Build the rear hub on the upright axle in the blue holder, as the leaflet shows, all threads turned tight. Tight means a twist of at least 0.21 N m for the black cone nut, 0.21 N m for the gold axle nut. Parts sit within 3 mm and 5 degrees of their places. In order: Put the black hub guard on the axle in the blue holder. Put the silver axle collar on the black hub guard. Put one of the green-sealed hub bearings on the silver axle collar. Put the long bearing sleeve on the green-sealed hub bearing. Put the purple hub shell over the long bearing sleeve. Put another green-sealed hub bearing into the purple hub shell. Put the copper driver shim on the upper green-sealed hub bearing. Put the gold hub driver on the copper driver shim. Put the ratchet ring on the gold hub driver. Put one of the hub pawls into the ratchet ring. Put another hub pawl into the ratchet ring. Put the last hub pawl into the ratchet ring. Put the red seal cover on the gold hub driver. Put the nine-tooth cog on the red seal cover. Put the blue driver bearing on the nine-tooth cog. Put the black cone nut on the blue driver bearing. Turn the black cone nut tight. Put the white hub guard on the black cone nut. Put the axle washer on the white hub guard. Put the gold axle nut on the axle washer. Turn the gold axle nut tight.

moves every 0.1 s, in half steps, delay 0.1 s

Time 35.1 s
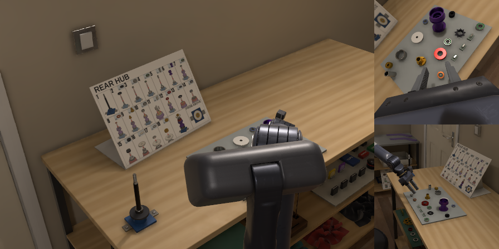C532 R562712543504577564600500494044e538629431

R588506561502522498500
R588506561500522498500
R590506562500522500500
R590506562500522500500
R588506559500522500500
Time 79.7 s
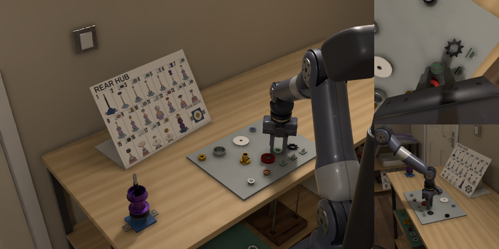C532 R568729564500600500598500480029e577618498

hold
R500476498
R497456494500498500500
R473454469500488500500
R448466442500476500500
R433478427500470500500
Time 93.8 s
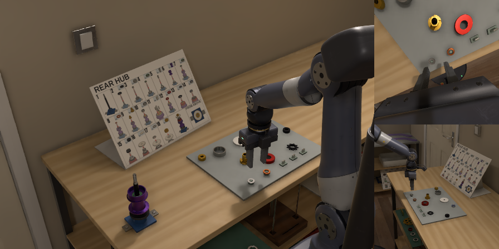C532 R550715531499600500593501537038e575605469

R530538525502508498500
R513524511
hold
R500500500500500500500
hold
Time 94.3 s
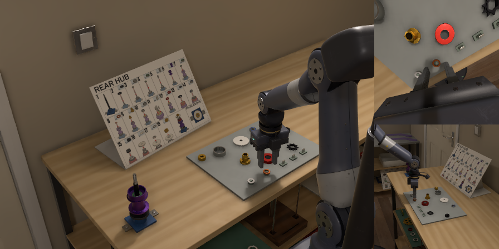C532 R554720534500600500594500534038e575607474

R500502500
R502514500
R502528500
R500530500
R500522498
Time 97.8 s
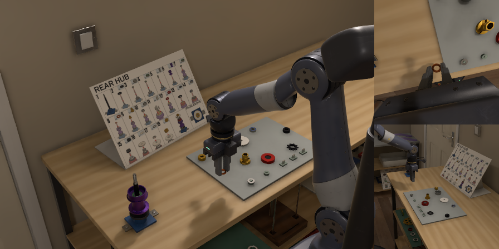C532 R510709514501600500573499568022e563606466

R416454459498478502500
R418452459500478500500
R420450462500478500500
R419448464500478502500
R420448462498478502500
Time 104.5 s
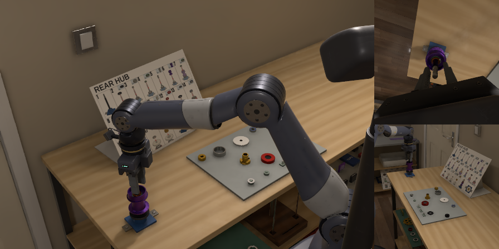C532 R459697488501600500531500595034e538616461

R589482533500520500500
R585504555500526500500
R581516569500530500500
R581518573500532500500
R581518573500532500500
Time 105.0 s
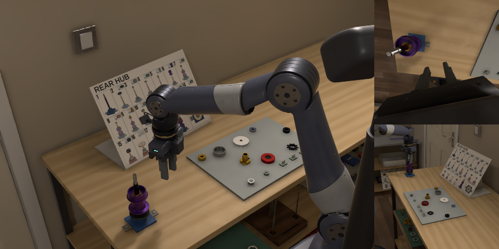C532 R484697502500600499555501584034e553609463

R579518570500530500500
R579520570502530498500
R579520572502530498500
R579518572500532500500
R579518570500532500500
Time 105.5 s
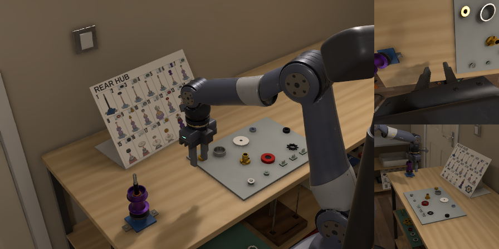C532 R503702520500600500575500567034e560608469

R579518570502530498500
R577518570502530500500
R577520570500530500500
R579520570500530498500
R577522570502530498500
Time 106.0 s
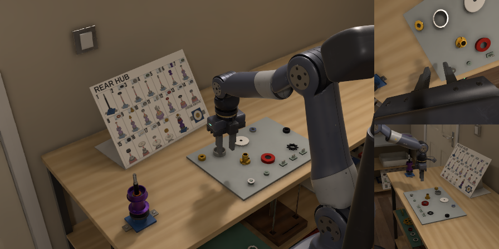C532 R525707539500600499591501542034e565610478

R572524566502528500500
R550532545502520500500
R528536523502512500500
R511524509
R504508502
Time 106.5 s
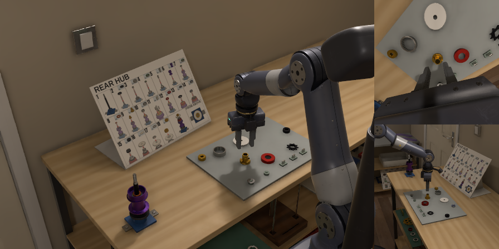C532 R539715552499600500597501524034e567613486

hold
hold
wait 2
R498500498
hold
R500498498
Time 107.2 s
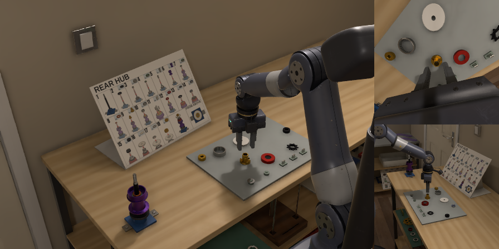C532 R538716552500600501597500524034e567613486

hold
hold
R502518498500510500500
R502538498500518500500
R500540500500512500500
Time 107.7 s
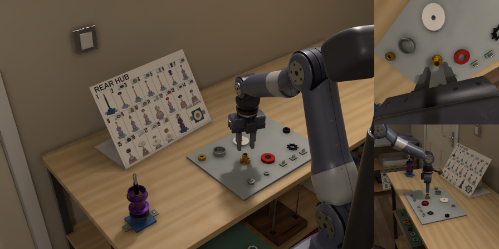C532 R538719552500600500598500519034e566614487

R500530500500504500500
R500520498
R502514498
hold
hold
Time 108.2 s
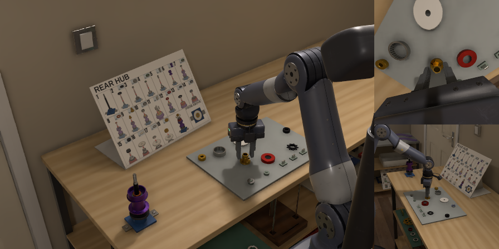C532 R538725552500600500599500515034e565616490

R500498498500500500466
hold
hold
hold
hold
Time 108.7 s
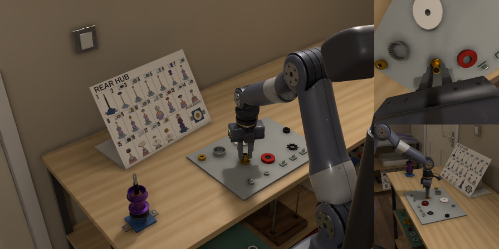C532 R538725552500600500599500515021e565616490

hold
R502478500
R496460496
R474454479500490500500
R450460461500480500500
R431472447500474500500
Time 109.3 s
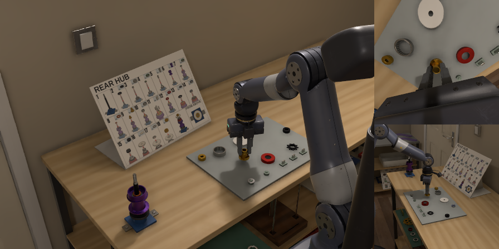C532 R533717547500600500597500523021e565613484

R424482440500470500500
R422482440498470500500
R422476440498470500500
R424470440500470502500
R428462440500472502500
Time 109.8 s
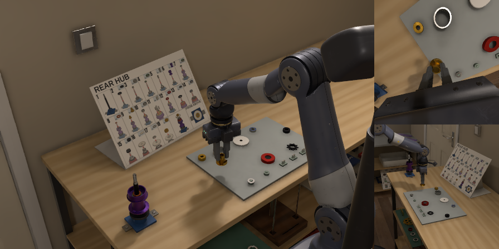C532 R513712533501600500588499547021e558611475

R428456442500472502500
R429454444498472500500
R429450446498472500500
R431448447500474500500
R433448447500474502500
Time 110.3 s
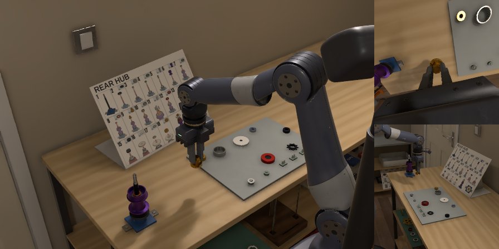C532 R493699518500600500573500568021e554610468

R431448447500474502500
R433448447498474500500
R433448447498472500500
R431450447500472500500
R429456444500472502500
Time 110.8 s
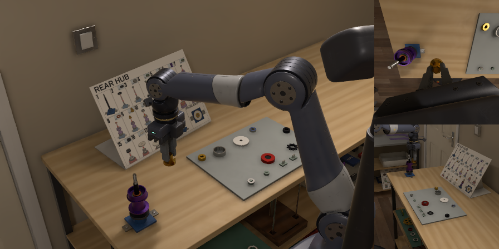C532 R474685503500600500553500585021e546612464

R428466442500472502500
R429478444500472500500
R444494456500478500500
R463508470498486502500
R483508486498492502500
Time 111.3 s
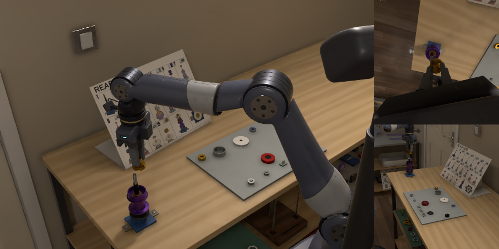C532 R456680489501600500532500595021e535618462

hold
R502498500
hold
R502502500
R504520500500500498500
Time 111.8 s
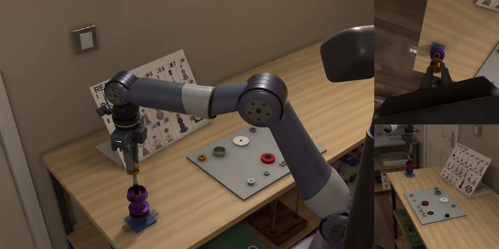C532 R454681488500600499530500595021e534618462

R504538500500498496500
R502544502499498494500
R500540502497500494500
R502528500
R502512500
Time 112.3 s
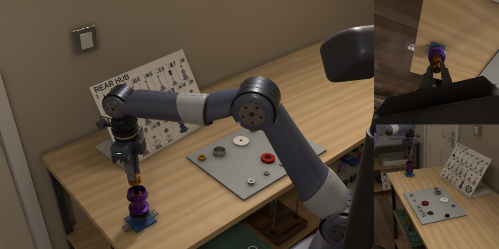C532 R454691488505600498529500596021e531621463

R504502500
R506502499
R506506499502500504500
R504508498503500508500
R502500500503500508500
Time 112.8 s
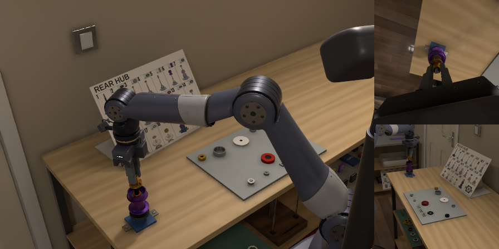C532 R455693488501600500529500596021e532620462

hold
hold
hold
R502498500
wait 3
R502520500
R504538502
R502536502
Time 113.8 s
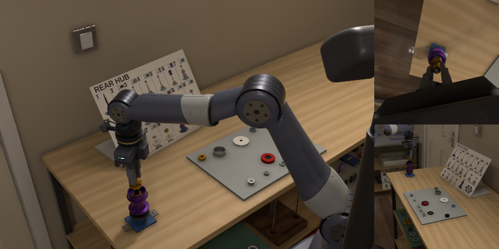C532 R455696488500600500529500596021e532620462

R502522500
R502512500
hold
hold
R502500500500500500510
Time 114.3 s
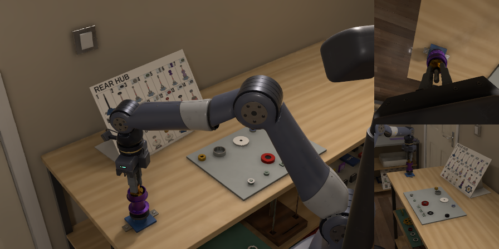C532 R455700488500600500529500596021e532620462

hold
hold
hold
R510488499
R521468494
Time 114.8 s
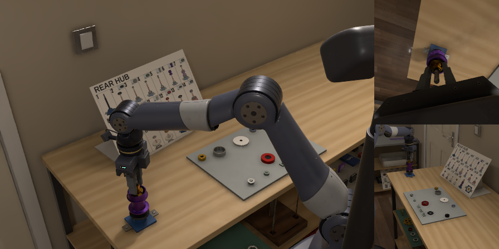C532 R455700488500600500529500596031e532620462

R542454498500502500528
R568454505500504500500
R580472528500510500500
R572498558500518500500
R564518579500524498500
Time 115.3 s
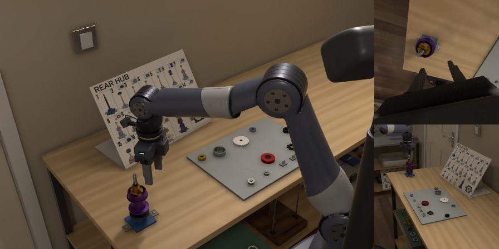C532 R471692494500600500537500593059e546612462

R559524587500524498500
R556524584500522500500
R558526584500524500500
R558526584500524500500
R558524584502522500500
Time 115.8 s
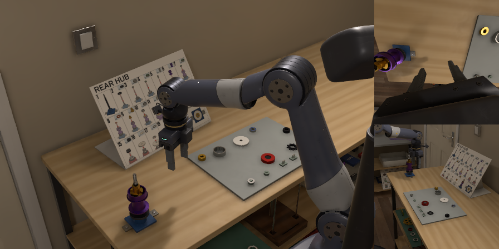C532 R488700520500600499559500581059e550612471

R558524584502522500500
R558526584500524500500
R556526584500524500500
R557526586502524500500
R557524586502522500500
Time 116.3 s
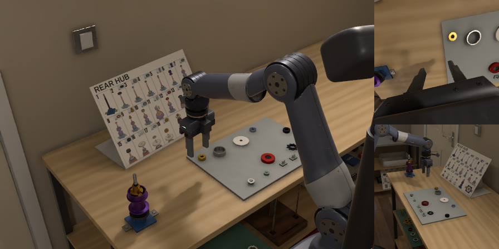C532 R502707541500600500574500568059e553616482

R558524584500522498500
R556526582500524498500
R554530580502522500500
R544534565502518500500
R528538539502512500500
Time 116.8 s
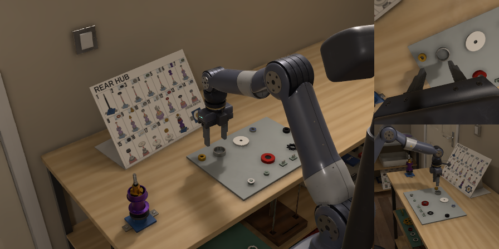C532 R517716564500600500586500550059e555623496

R512530517
R506514505
hold
hold
hold
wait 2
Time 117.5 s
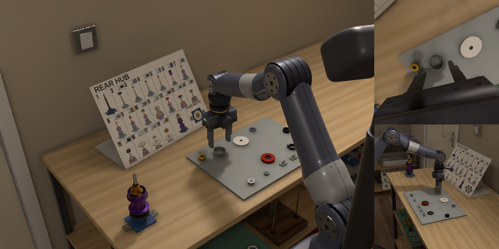C532 R518719565500600500587500550059e555625498

R500498498
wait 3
R502514498
R502530498
R500530500
R500520498
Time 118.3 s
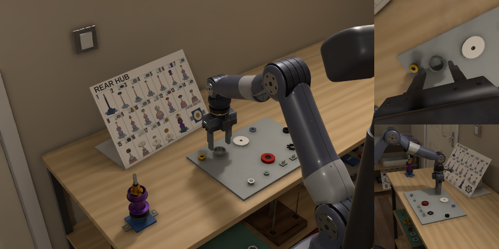C532 R518724565500600500587500550059e554626500

R502514498
R502510498
hold
hold
R502498500500500500460
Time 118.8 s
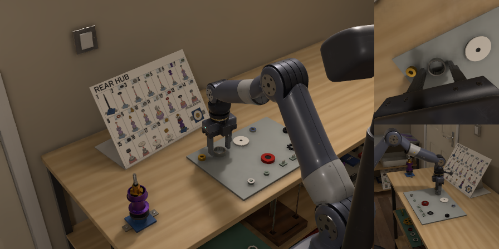C532 R518727565500600500587500550059e553627500

R502498500500500500460
R502498498500500500460
R500498498500500500460
R500498498500500500490
R502500498500500500490
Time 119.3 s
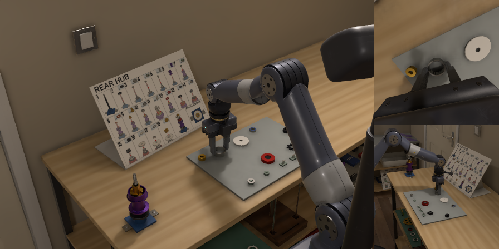C532 R517727565500600500587500550044e553627500

R502498498500500500490
hold
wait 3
R502478500
R498454496
R483438474500494500500
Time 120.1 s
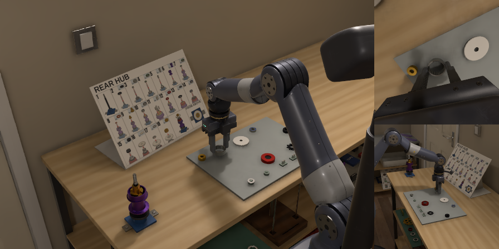C532 R517720564500600500587500550044e554626499

R463434452500488500500
R450436439500484500500
R445442430500480500500
R443446426500480500500
R441444426500480502500
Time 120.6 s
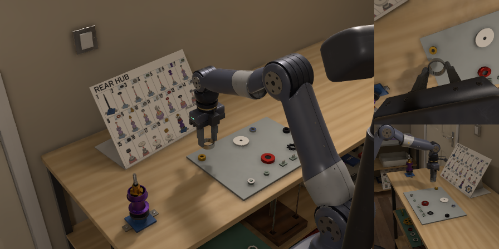C532 R502704546500600501577499564044e552618486

R443446428498480502500
R443448428498480500500
R441446428500480500500
R443446428500480500500
R443450428498480502500
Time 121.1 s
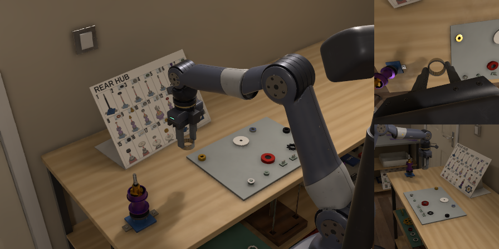C532 R487691528500600501565499576044e550614475

R441454426498480502500
R440458423500478500500
R438460421500478500500
R438470421500478500500
R436480419500478500500
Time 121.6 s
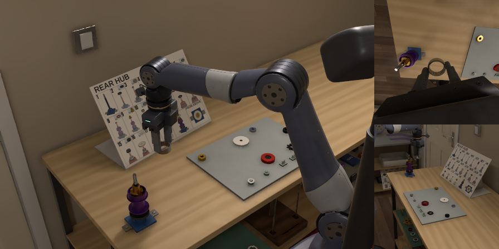C532 R470681507500600501548499588044e544614467

R434492419498478502500
R438500423498478502500
R452508439500482500500
R468512457500488500500
R486510478
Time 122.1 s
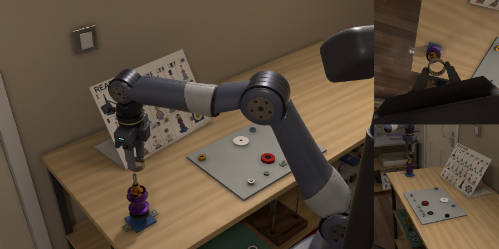C532 R454682488500600500531500595044e534618462

hold
hold
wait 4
R504498502
hold
hold
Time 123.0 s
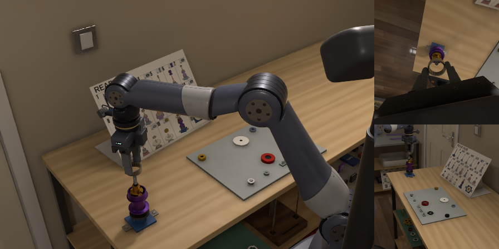C532 R455682489500600500531500595044e534618462

hold
R504516498
R504538498498500496500
R502556500499500492500
R502562500497500492500
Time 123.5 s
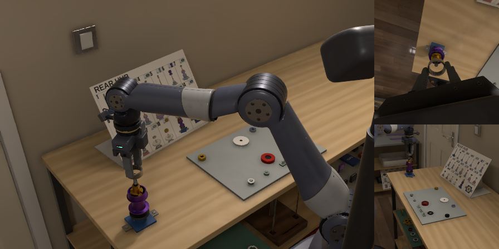C532 R455688488502600500531500595044e532620462

R504556500497498492500
R504542500499500494500
R502524500
R502510500500500500500
R500504502
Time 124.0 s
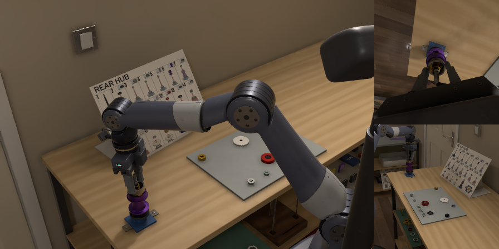C532 R455700489508600498531499595044e528623464

R498504502
R500506502502500504500
R502508500503500510500
R506508499505500511500
R506510499503500508500
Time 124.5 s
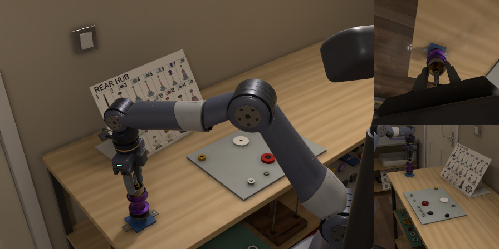C532 R454700489503600499531500595044e531621463

R506508499501500506500
R504508498
hold
hold
R504500498
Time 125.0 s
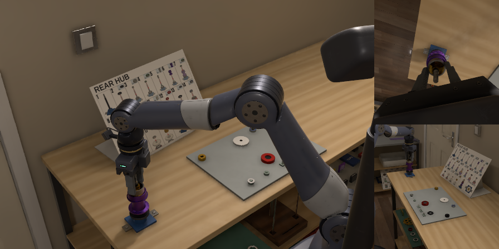C532 R454700489499600500531500595044e532620463

R504496498500500496500
R502494498499500490500
R502494498497500486500
R504498500497500490500
R504502500
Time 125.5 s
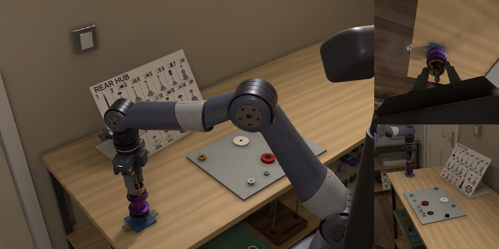C532 R455700488507600499531499595044e529623463

R502502500
R498502500
R500500500502500504500
R504502500503500510500
R506502501503500512500
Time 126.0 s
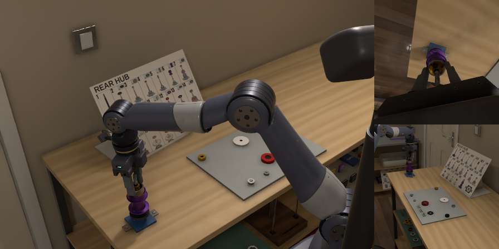C532 R454701489503600500531499595044e530622463

R506502501503500510500
hold
hold
hold
R502504498
R502508498502500500500
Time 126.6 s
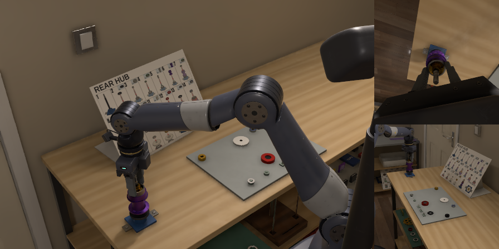C532 R455701489499600501531499595044e532620462

R502506500
hold
hold
hold
R504500498500500502511
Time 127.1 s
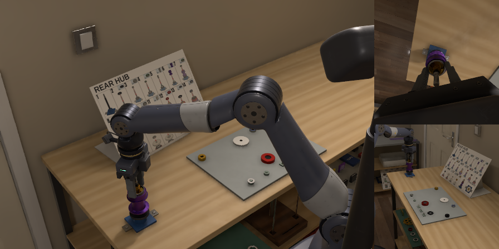C532 R455703489499600502531498595044e532620462

hold
R502498500
hold
R510486499
R523466494
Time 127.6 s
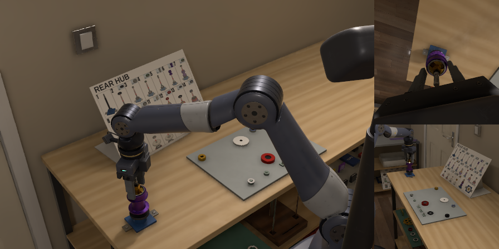C532 R456701488499600502531499595055e533619462

R545452493500500500469
R573454495500504500500
R592470509500508500500
R597492530500510500500
R596510546500514498500
